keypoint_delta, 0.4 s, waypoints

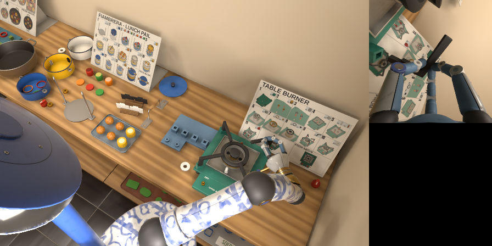R 353 1053 665, -24 4 97, 0 -100 4, 8, tips 0 -18 146, 4 7 143, -7 7 143. Base. Camera 2079, 1 81 58, 100 -1 0

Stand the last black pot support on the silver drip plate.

R496504497507504502505495501t500525486i481484483m518487486 B500500500
